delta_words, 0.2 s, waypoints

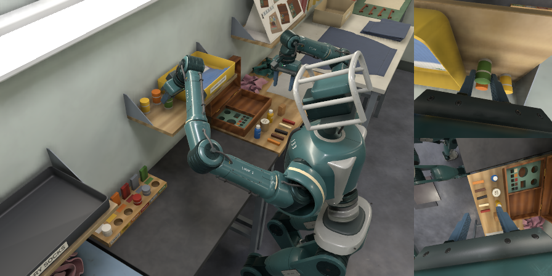R 325 876 1383, 0 100 1, -85 0 53, 58. L -136 774 1139, -44 82 37, -64 0 -77, 32. Base. Camera 1958, 0 65 76, 100 0 0

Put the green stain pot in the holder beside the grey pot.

R right 0 L right 5 up 18 near 3 close 10
